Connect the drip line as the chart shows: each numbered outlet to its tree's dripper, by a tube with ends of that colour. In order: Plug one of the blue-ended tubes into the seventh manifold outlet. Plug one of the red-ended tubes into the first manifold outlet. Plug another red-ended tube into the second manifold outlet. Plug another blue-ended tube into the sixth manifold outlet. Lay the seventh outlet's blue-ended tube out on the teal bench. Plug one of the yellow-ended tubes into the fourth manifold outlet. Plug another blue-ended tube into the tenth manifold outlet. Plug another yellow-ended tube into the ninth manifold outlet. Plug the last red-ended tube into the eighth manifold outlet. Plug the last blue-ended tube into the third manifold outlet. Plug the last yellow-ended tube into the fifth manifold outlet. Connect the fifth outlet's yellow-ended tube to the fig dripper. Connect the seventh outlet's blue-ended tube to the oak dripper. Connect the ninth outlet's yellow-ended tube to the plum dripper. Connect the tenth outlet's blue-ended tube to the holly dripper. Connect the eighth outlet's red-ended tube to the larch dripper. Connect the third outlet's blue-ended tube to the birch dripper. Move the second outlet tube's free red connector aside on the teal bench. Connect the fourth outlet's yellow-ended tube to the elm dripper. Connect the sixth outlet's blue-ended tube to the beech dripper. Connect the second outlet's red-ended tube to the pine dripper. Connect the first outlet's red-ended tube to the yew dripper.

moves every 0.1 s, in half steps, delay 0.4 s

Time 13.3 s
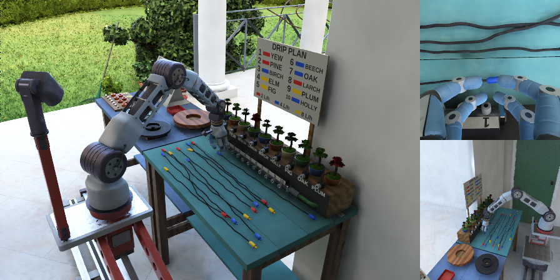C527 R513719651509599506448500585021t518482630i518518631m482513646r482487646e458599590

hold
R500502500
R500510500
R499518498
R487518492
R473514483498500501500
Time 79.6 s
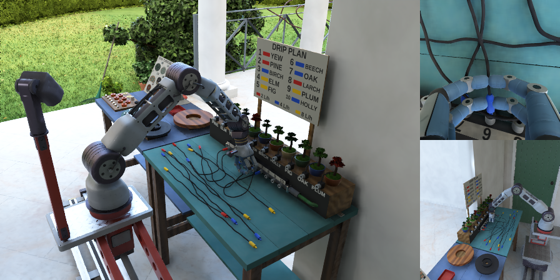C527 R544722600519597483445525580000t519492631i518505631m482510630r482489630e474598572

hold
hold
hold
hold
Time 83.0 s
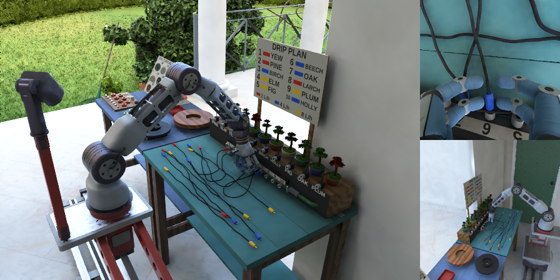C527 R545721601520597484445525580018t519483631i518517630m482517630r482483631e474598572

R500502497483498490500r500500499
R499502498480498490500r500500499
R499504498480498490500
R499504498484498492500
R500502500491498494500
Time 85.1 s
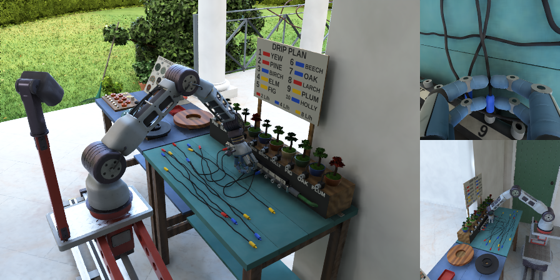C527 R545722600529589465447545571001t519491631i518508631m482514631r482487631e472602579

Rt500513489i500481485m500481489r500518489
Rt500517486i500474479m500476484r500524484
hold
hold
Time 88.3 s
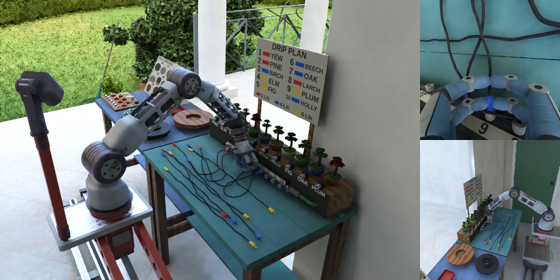C527 R545721602523589461453546575000t519493631i518507631m482511629r482489630e473606581

Rt500499500i500503501m500502501
Rr500496501
R499494498m500499500
R496482498r500501500
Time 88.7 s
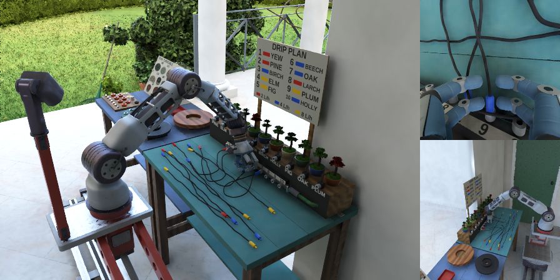C527 R545721601523589461453546575020t519481631i518518630m482518630r482483630e473605581

R492468493503498500500r500503500
R492456486506492501500
R494458475510486503500
R497472470514480505500
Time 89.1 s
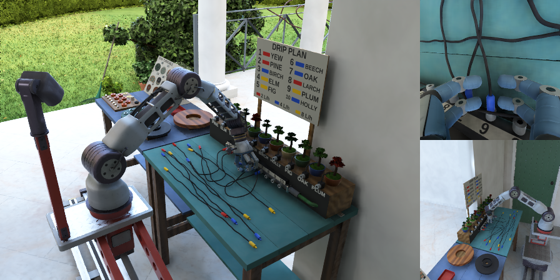C527 R545720601523589461453546576022t519481631i518519631m482519631r482478631e473605581

R501488464518474507500
R503498463520472507500
R504502462519472509500
R506504461520472510500
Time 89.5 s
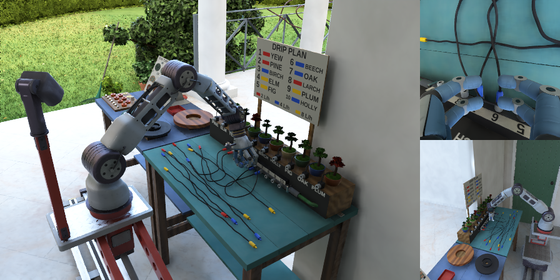C527 R543713598525591467447541574021t519481631i518519631m482519631r482481631e470597576

R506506461518470511500
R506504461518472511500
R506504464518472511500
R507504462517472513500
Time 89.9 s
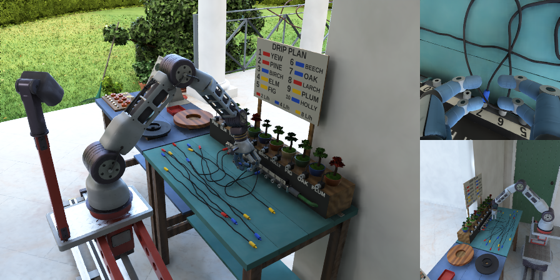C527 R544712591524596485430528566021t519481631i518519631m482519631r482482631e469589565

R508506464514474512500
R506506468514476512500
R504504475513482511500
R504502482508488507500
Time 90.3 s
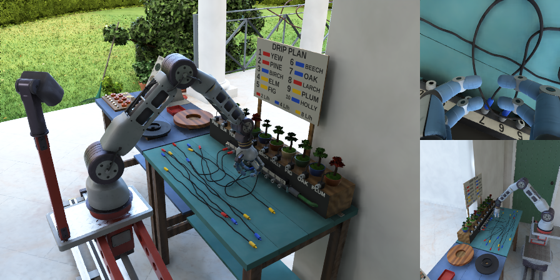C527 R545713583517598503416513553021t519481631i518519631m482519631r482482631e471586555

R501502492504492505500
hold
R499500498
hold
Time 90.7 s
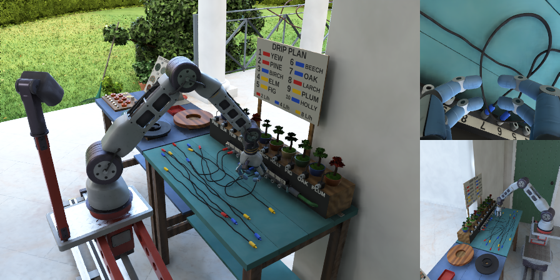C527 R546714577508599515409501541021t519481631i518519631m482519631r482482631e475587548

hold
R507508500502500499500
R513518498505502496500
R519532499508502497500
R519540499508502497500
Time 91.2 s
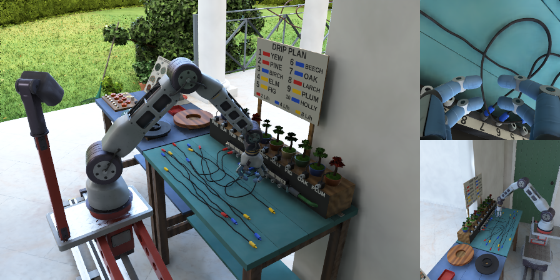C527 R546714577506598516408500539021t519481631i518519631m482519631r482482631e476587547

R514540502506502498500
R507528502
R502514503502500499500
hold
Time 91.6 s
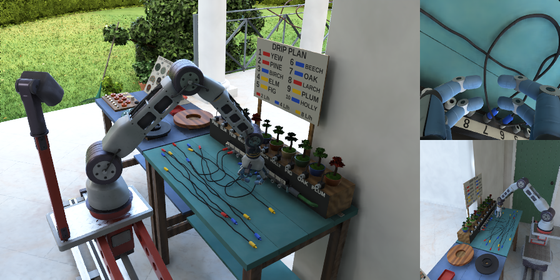C527 R548718576508598519408500539021t519481631i518519631m482519631r482482631e479590546

R498500501
hold
hold
hold
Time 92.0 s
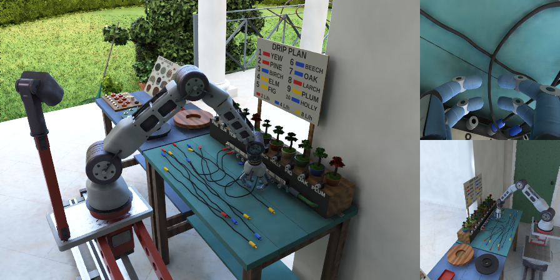C527 R550724577509597522408500540021t519481631i518519631m482519631r482482631e482594546

R500504500t500503500i500496500m500496500r500504500
R500506500t500505500i500495500m500495500r500506500
Ri500494500m500495500
Rt500503500i500494500m500495500r500506500
Rt500503500i500494500m500495500r500506500
Rt500503500i500494500m500495500r500506500
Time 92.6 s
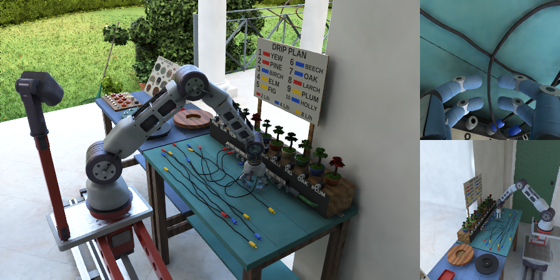C527 R550724577510597522408500540020t519482631i518518631m482518631r482482631e482594547

Rt500504500i500494500m500495500r500506500
R500498500t500504500i500494500m500495500r500506500
R499488496t500504500i500494500m500494500r500506499
R496474491t500505499i500493499m500496499r500503498
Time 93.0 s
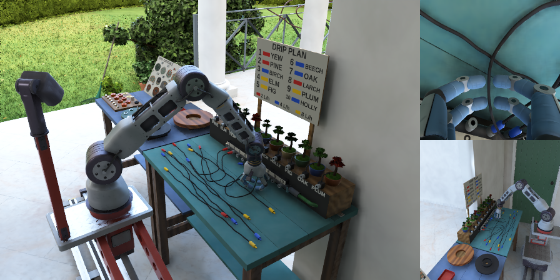C527 R550725577510597522408500540008t519487631i518511631m482512631r482489631e483594547

R492450486498500501500t500502499i500497498m500497498r500504498
R489432481496500501500t500506496i500491494m500490494r500511493
R487422475494502502500t500510493i500485489m500485490r500517489
R483420470495506504500t500512491i500482486m500481487r500520486
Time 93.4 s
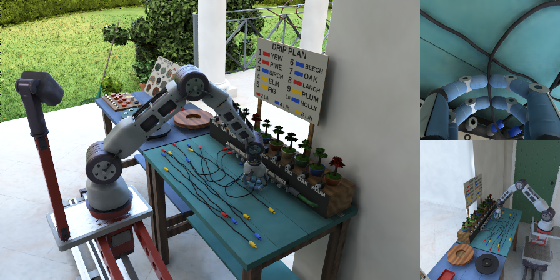C527 R550724577509597522408500540001t519490632i518507633m482510633r482492633e482594546

R478416464495510504500t500511492i500483488r500519487
R472414459494514505500
R471416454494520505500m500482489
R472422451492524503500
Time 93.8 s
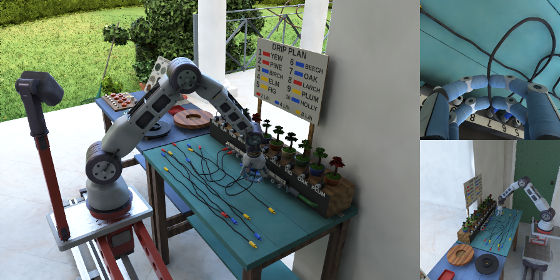C527 R548711573509598520409500540000t519491631i518505632m482509632r482493632e475585543

R473438450494530505500t499510494
R476458451494536505500
R480480453495538504500
R484492457498538504500
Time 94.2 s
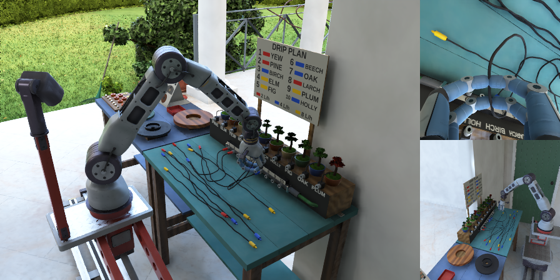C527 R542693564508599515413500550000t519492630i518505631m482509631r482493632e463574538

R488496459498538504500
R486496461498536504500
R486498461497536502500
R488498459498538504500
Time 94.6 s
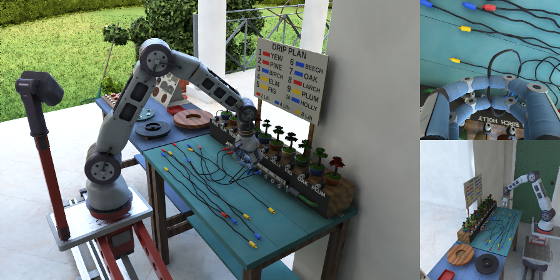C527 R537683554509599509428500570000t518492630i518504631m482509631r482494632e454568534

R492498462498538504500
R498498467498538504500
R505498474498538504500
R513500481498538504500
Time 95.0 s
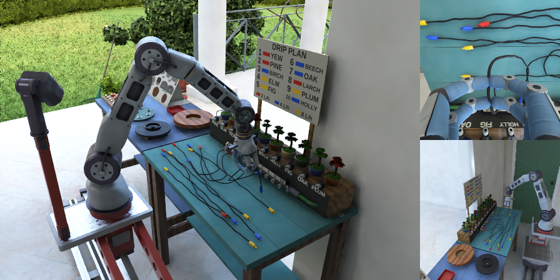C527 R534683545508600505450500587000t518492630i518504631m482509631r482494632e451566531

R519502486500538503500
R524502489500538503500
R526500491500538503500
R526502491500536503500
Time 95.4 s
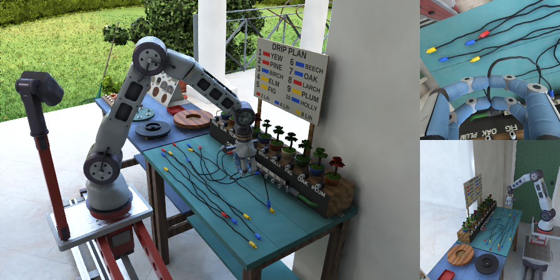C527 R533682538506600502476500597000t518492630i518504631m482509631r482494632e451566529

R524502489500536503500
R527502490501538502500
R527502490501538502500
R526502491501538502500
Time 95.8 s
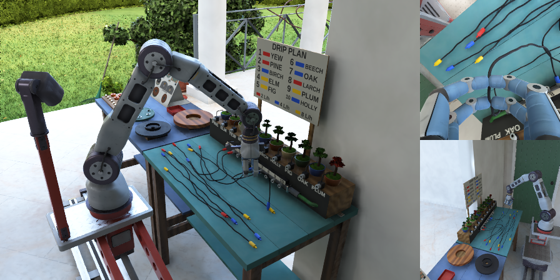C527 R537682535504600500505500600000t518492630i518504631m482509631r482494632e456569529

R524500492501536502500
R523502491502532503500
R517500493501522502500
R509500496501514502500
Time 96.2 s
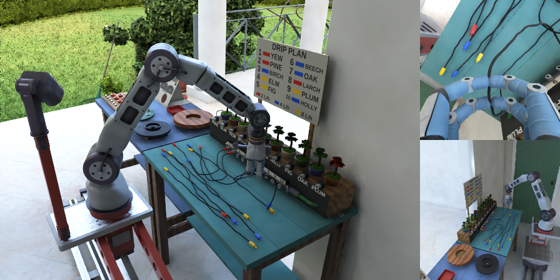C527 R543683533502600499532500595000t518492630i518504631m482509631r482494632e461572528

R504500499
R502502499500502500500
hold
hold
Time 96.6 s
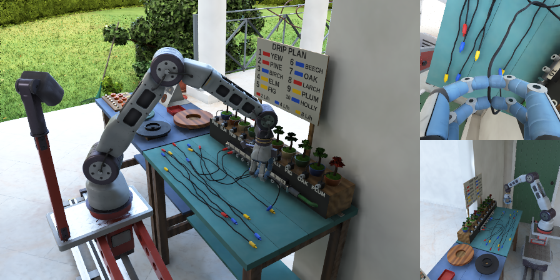C527 R547683531500600500552500585000t518492630i518504631m482509631r482494632e465574527

hold
hold
hold
hold
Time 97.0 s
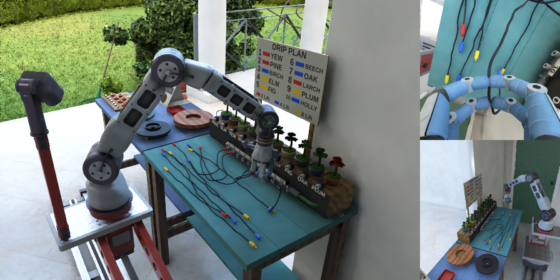C527 R548683531500600500555500583000t518492630i518504631m482509631r482494632e465575527

R503494500498502497500
R507488500495504494500
R516478498492506486500
R525474494490508483500
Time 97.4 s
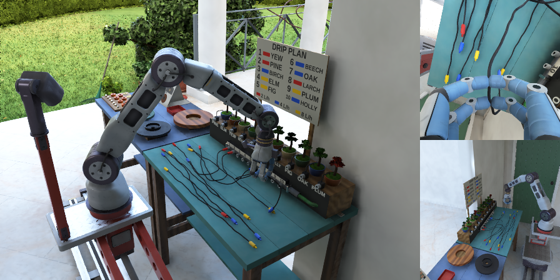C527 R548683531500600500555500583000t518492630i518504631m482509631r482494632e465575527

R538480487487510482500
R550492480488512484500
R555502477489512486500
R554506475490512490500
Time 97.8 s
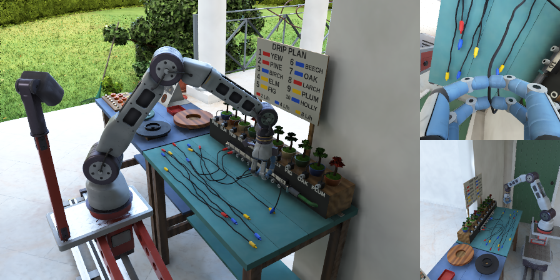C527 R550681531505600497557500582000t518492630i518504631m482509631r482494632e464573528

R543504481492510493500
R528504487495506494500
R514502492
hold
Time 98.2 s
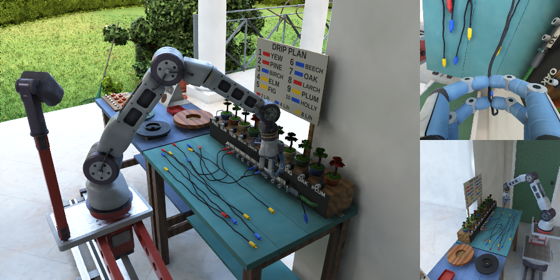C527 R560679526516598487564500577000t518493630i518505631m482509631r482494632e466575529

hold
hold
hold
hold
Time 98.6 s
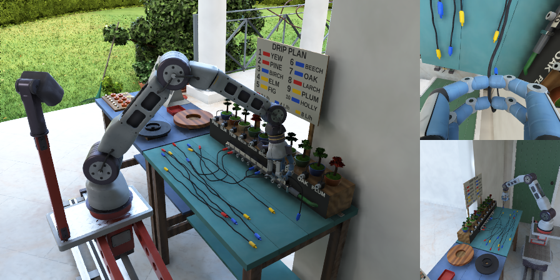C527 R566679523519597483567500574000t518493630i518505631m482509631r482494632e469578529

hold
hold
hold
hold
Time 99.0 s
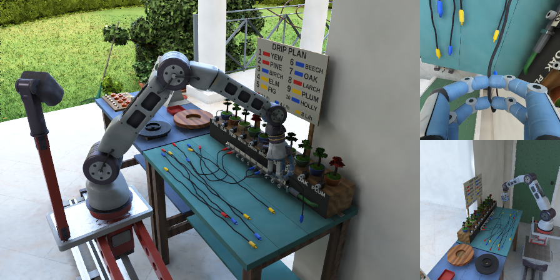C527 R566679523519597483567500574000t518493630i518505631m482509631r482494632e470578529

hold
hold
hold
hold
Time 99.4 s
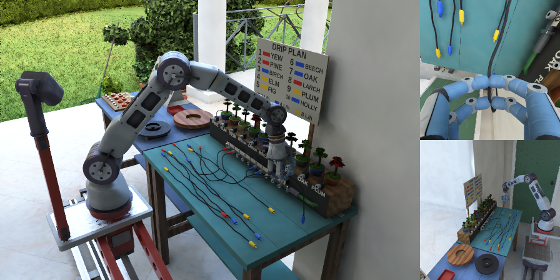C527 R566679523519597483567500574000t518493630i518505631m482509631r482494632e469578529

hold
hold
hold
R496512501501500502500
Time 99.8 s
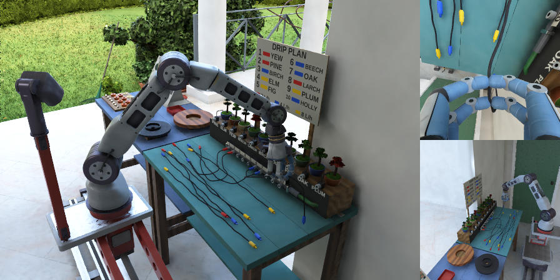C527 R566679523519597483567500574000t518493630i518505631m482509631r482494632e469578529

R491526504502498503500
R478544511505496506500
R467556517508496507500
R457558522509494508500
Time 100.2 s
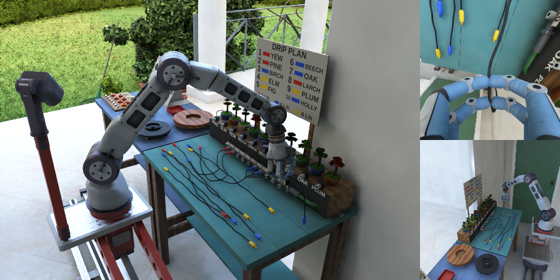C527 R566679523519597483567500574000t518493630i518505631m482509631r482494632e469578529

R449556528508494511500
R447556529509494513500
R449558528509494513500
R449560528510494510500
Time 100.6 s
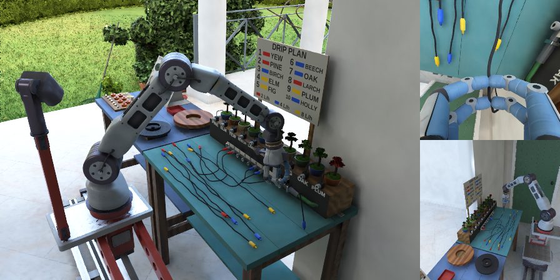C527 R562688525516598486566500575000t518493630i518504631m482509631r482494632e471579529

R451562528509494508500
R455562526507496510500
R459560525506498508500
R464556522505498506500
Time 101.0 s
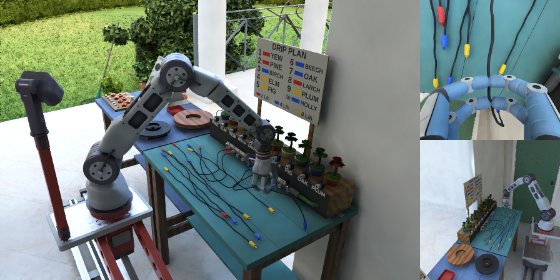C527 R551700531508599493563500578000t518493630i518504631m482509631r482494632e472580530

R469552518
R475548516
R476546515
R481538511
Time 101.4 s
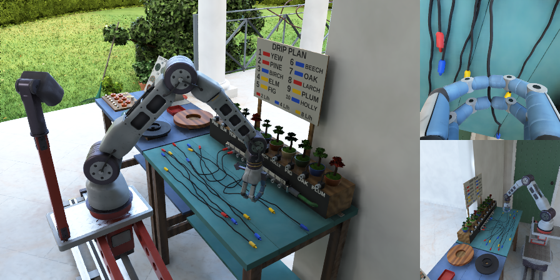C527 R541713537502600499560500580000t518493630i518504631m482509631r482494632e475583532

R486528508
R494516505
hold
hold
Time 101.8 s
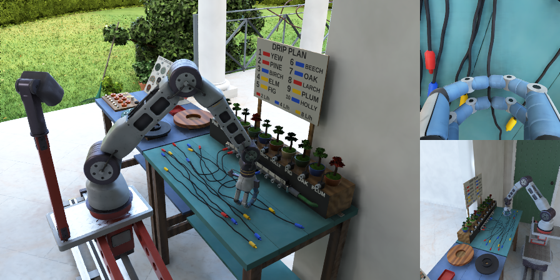C527 R535724541500600500560500580000t518493630i518504631m482509631r482494632e478586534

hold
hold
hold
hold
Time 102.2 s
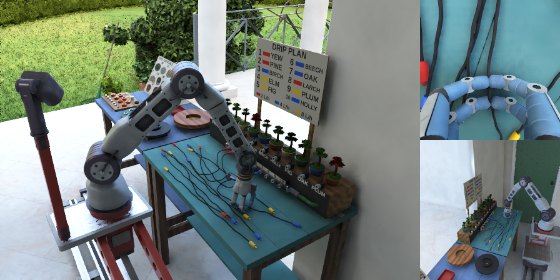C527 R533728542500600500560500580000t518493630i518504631m482509631r482494632e479588535

hold
hold
hold
hold
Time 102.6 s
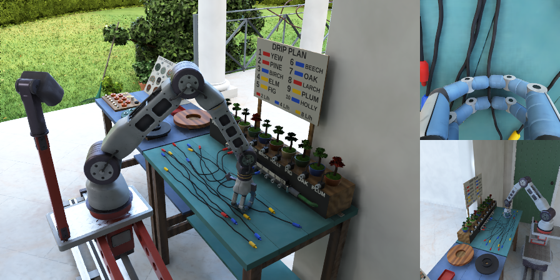C527 R533728542500600500560500580000t518493630i518504631m482509631r482494632e479588535

hold
hold
hold
Rt501508495i500486491m500485491r500516490
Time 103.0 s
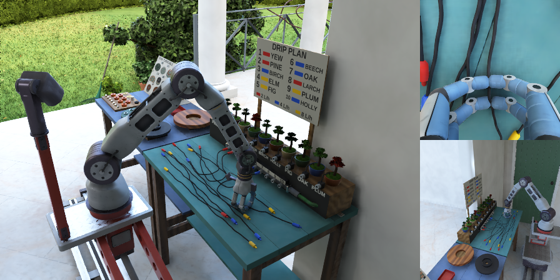C527 R533728542500600500560500580000t518493630i518504631m482509631r482494632e479588535

Rt501500497i500497495m500494495r500505494
Rt500492500i500509499m500506499r500493498
Rt500489501i500514500m500510500r500488499
Rt500490502i500515501m500511501r500488500
Ri500509501m500507501r500492501
Rt500499500i500503500r500497500
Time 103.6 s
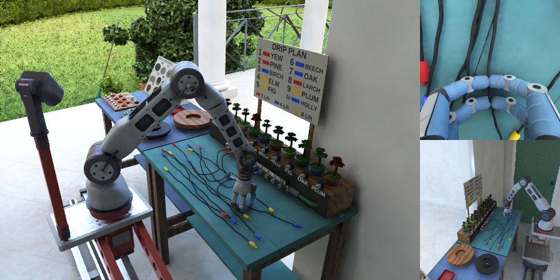C527 R533728542500600500560500580000t519492630i518504631m482509631r482493632e479588535

hold
Ri500499500m500499500
hold
hold
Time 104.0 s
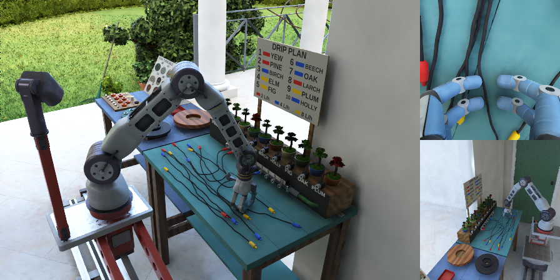C527 R533728542500600500560500580022t519481631i518519630m482518631r482482630e479588535

hold
hold
R500488500
R502476499
